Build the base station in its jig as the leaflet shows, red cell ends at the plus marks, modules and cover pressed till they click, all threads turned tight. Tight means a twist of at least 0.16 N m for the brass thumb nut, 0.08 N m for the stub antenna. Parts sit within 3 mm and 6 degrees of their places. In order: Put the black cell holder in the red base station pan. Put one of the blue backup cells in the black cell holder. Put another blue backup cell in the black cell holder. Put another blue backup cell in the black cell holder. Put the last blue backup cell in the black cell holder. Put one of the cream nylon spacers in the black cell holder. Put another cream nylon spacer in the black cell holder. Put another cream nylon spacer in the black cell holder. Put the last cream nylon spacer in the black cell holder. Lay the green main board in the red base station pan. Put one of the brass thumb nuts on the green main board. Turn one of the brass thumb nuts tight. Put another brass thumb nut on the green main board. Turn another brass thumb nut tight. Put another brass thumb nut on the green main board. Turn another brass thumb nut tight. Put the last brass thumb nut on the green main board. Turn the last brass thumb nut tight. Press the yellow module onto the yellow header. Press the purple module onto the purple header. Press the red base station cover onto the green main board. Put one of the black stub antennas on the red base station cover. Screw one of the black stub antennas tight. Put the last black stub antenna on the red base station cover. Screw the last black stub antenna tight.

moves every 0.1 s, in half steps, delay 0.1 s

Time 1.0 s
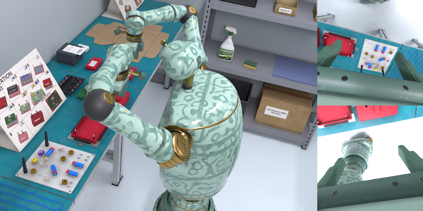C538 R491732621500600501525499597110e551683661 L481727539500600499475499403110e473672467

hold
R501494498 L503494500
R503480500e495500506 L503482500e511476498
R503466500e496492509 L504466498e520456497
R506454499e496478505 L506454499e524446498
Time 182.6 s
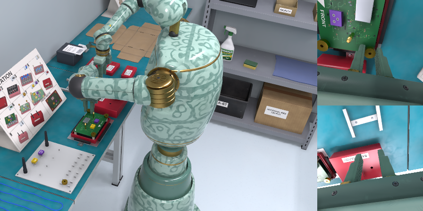C538 R453776661500600502530498595032e496686706 L443797610499600499417500556022e446713543

L503498502501616498500
L504498501501618498500e501512496
L503498500501616498500
L503498500500616500500
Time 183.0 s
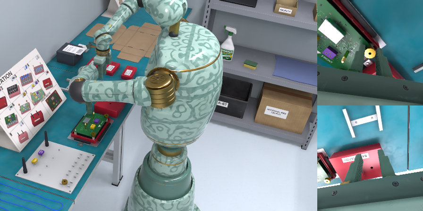C538 R453776661500600502530498595032e496686706 L443797610500600499480501598022e447716542

L500498500500616500500
L501500498500614500500
L501498498500614500500e502508497
L501498498500602500500
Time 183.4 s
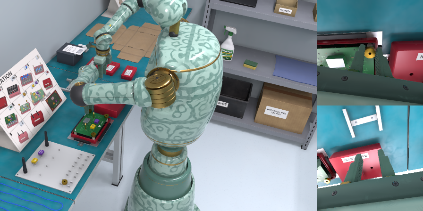C538 R453776661500600502530498595032e496686706 L443797610500600499572501570022e448720541

L501498498500588500500
L501498498500564500500
L500498497501542498500
L500498497501522498500
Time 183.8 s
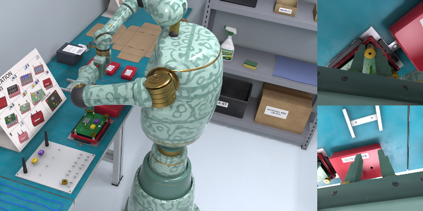C538 R453776661500600502530498595032e496686706 L443797610500600499596501528022e448721541

L501500498
L501500498500500500500
hold
L501500498500498500510
hold
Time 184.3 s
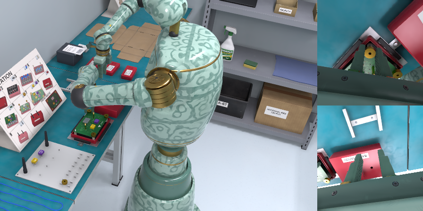C538 R453776661500600502530498595032e496686706 L443797610500600500598500522022e448722541

hold
hold
L500498500500496500500
L500498500500468500500
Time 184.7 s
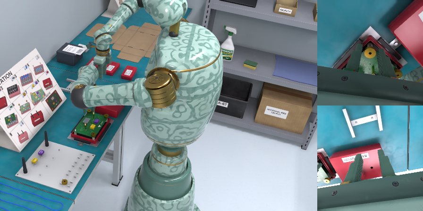C538 R453776661500600502530498595032e496686706 L443797610500600499598500522032e448722541

L500498500500436500500
L502498501500410500500e496486505
L502498501500392500500
L501500498500386500500
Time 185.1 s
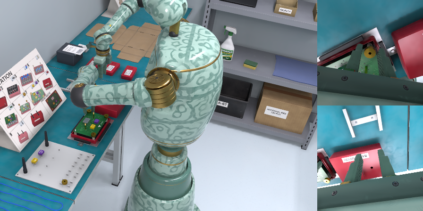C538 R453776661500600502530498595032e496686706 L443797610500600500571500570032e448719541

L501500498500386500500
L501498498500384500500
L500498500498384499500e497480508
L502498501498382499500
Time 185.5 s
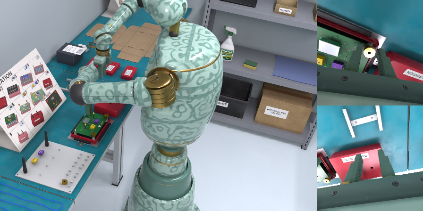C538 R453776661500600502530498595032e496686706 L443797610500600500502500600032e447718541

L502498501499382502500
L503500500500384500500
L501498498500384500500
L501498498500386500500
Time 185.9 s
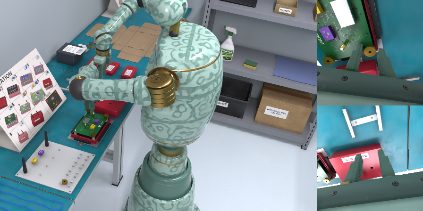C538 R453776661500600502530498595032e496686706 L443797610500600500416500555032e446713543

L500500500500384500500e497480510
L500500500498382499500
L502498501498384499500
L503498500500384500500
